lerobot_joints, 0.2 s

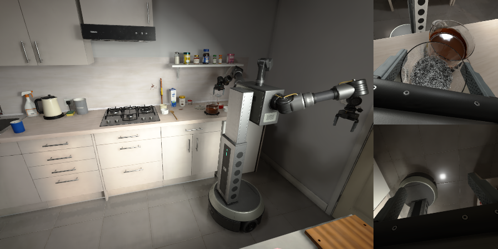R joints 120 40 -127 88 -75 23 134, 564 -386 1077, 0 0 -100, 0 -100 0, 110. L joints -51 127 -60 72 -60 97 91, 91 682 1119, -43 -66 -62, -84 54 0, 99. Torso joints 777. Base. Camera -975 -1138 1618, 32 86 -40, 94 -34 1
{"right_j1.pos": 120.2, "right_j2.pos": 39.5, "right_j3.pos": -126.6, "right_j4.pos": 87.9, "right_j5.pos": -74.6, "right_j6.pos": 23.5, "right_j7.pos": 134.1, "right_grip.pos": 100, "left_j1.pos": -51.4, "left_j2.pos": 126.9, "left_j3.pos": -60.3, "left_j4.pos": 71.5, "left_j5.pos": -60.4, "left_j6.pos": 96.6, "left_j7.pos": 91.5, "left_grip.pos": 90, "t1.pos": 776.5, "forward.pos": 0.0, "left.pos": 0.0, "turn_left.pos": 0.0}

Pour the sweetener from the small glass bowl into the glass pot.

{"right_j1.pos": 120.2, "right_j2.pos": 39.5, "right_j3.pos": -126.6, "right_j4.pos": 87.8, "right_j5.pos": -74.6, "right_j6.pos": 23.5, "right_j7.pos": 134.0, "right_grip.pos": 100, "left_j1.pos": -39.3, "left_j2.pos": 120.9, "left_j3.pos": -69.5, "left_j4.pos": 74.1, "left_j5.pos": -68.7, "left_j6.pos": 102.8, "left_j7.pos": 94.3, "left_grip.pos": 85, "t1.pos": 776.5, "forward.pos": 0.1, "left.pos": 0.0, "turn_left.pos": 0.0}
